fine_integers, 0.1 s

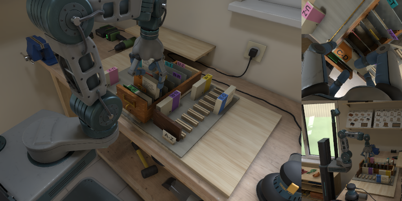R 423 -121 172, 1 7 -100, -16 -99 -7, 119, tips 0 -70 158, 21 0 124, 0 69 160, -21 0 124. Base. Camera -105 -494 604, 63 42 -65, 57 -82 2
42344,-12138,17183,-30614,2421,-123,11946,0,-6973,15837,2083,0,12417,0,6874,15985,-2084,0,12417,0,0,0

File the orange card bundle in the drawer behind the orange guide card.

42338,-12041,17076,-30614,2416,-132,10482,0,-5678,15901,2079,0,12485,0,4958,15986,-2079,0,12485,3,0,-2
